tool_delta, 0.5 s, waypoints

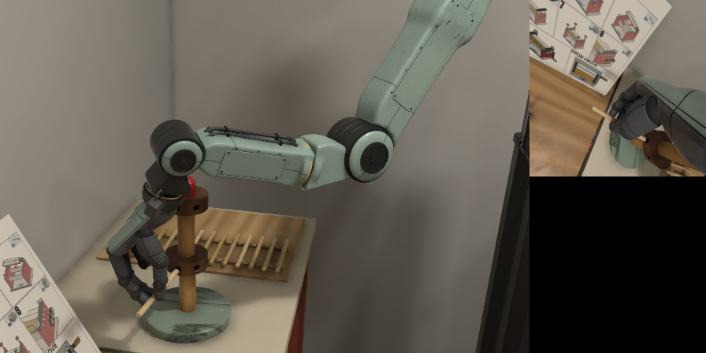R -169 573 918, 31 95 -8, -90 32 31, 4, tips 20 44 148, 32 67 150, 9 68 150, -13 52 67. Camera 712, 1 36 93, 100 -3 0

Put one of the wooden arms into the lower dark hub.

R492502500501500500496t503519493i497489496m498492496r500500500
